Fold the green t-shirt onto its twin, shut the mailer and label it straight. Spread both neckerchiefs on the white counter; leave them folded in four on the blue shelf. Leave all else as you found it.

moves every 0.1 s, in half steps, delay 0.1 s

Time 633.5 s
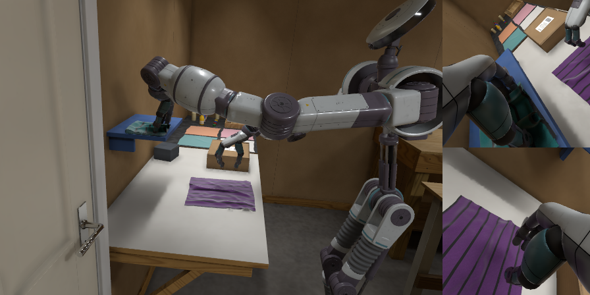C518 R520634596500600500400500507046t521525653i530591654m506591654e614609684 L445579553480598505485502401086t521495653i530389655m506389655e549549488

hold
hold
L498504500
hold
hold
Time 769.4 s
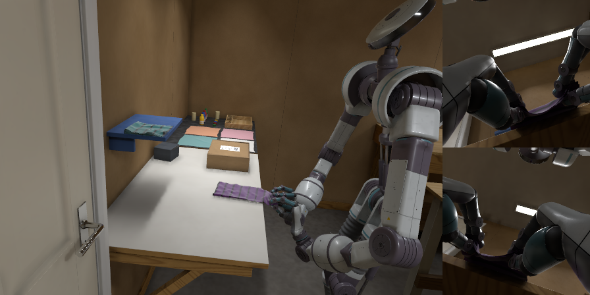C518 R578668589412465469538407497000t520546654i530562655m506561654e669638672 L572664565414476544474597502000t521455654i531440654m506441653e647640456

R496492502500498494500 L500488498500500496500
R496490502500500494500 L500486500500500496500
R496490502500500494500 L500486500500500496500
R496490502500500494500 L500488500500500496500
R496490502 L500488498500500496500
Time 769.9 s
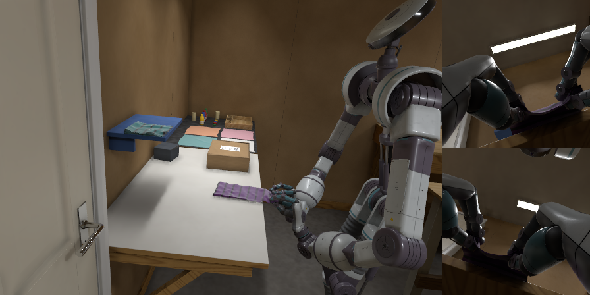C518 R577665590410469469533406498000t520546654i530562655m506561654e670636675 L572661565413479544478597502000t521455654i531440654m506441653e648639452

R496490502500500496500 L500488498500500496500
R496488500500500494500 L498488500500500496500
R496490502500500494500 L498488500500500496500
R496488502500500494500 L500486500500500496500
R496488502500500494500 L500488498500500496500
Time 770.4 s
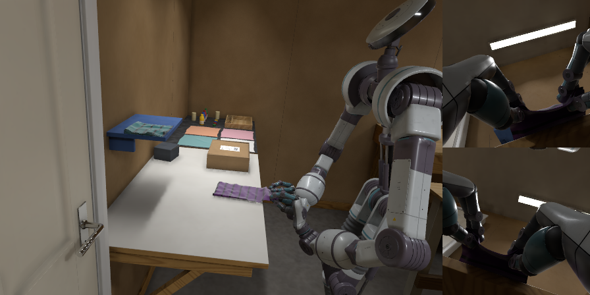C518 R576663590409473469528404498000t520547654i530562655m506561654e671634678 L572658565412483544481598501000t521455654i531440654m506441653e649637450

R496490502500500494500 L498488498500500496500
R496490502500500494500 L498488500500500496500
R496488500500500494500e513494511 L498488502500500494500
R496488500500500494500 L500488500502500494500
R498490502500500494500 L500490500500500496500
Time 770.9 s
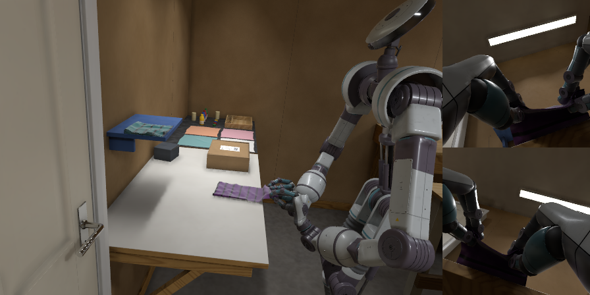C518 R574660591407479469523403498000t520547654i530562655m506561654e673632681 L571655565411487544486599501000t521455654i531440654m506441654e650636447

R494486502500500494500 L498488500500500496500
R494488502500500494500 L496490500500500494500
R496488500500500494500 L498490500
R498488502500500494500 L498488500500500496500e512496495
R496486502500500494500 L498488500500500496500e512496493
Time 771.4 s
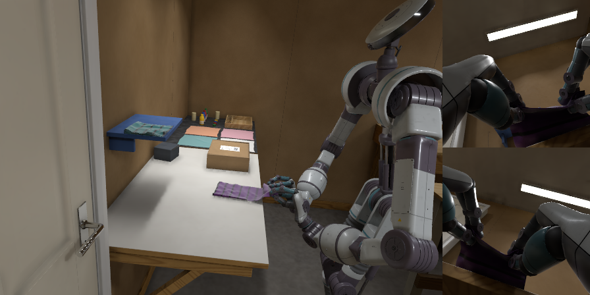C518 R573657591406484469517401499000t520547654i530562655m506561654e674630684 L571652565411491544490600501000t521455654i531440654m506441654e650635445

R496486502500500494500 L498488500500500494500
R498490500499500492500 L498492500500500494500
R498488500500500494500 L496490498500500496500
R498488500500498494500 L498490500500500496500
R498488500500500494500 L498490500500500494500
